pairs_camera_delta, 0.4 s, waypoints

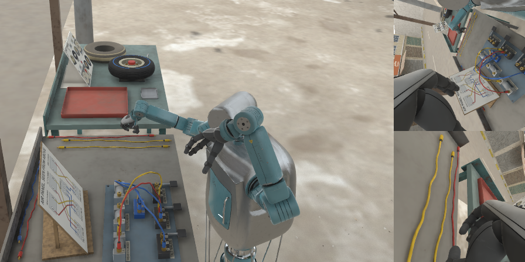R -347 5 2445, 14 67 73, -88 -25 40, 14, tips 18 27 106, 18 67 107, 6 44 74. L 2 90 1392, -57 81 14, 39 42 -82, 96, tips 15 12 123, 21 -106 124, 4 -106 125. Base. Camera 2153, 7 -87 -49

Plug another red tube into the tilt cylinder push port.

R: position x=+51 y=-14 z=+77 rotation rx=+7.5 ry=+26.2 rz=+7.1 grip=+1 index index_x=+0 index_y=+0 index_z=+0 middle middle_x=+0 middle_y=+0 middle_z=+0 | L: position x=+0 y=+0 z=+0 | base forward=+0 left=+0 turn_left=+0.0
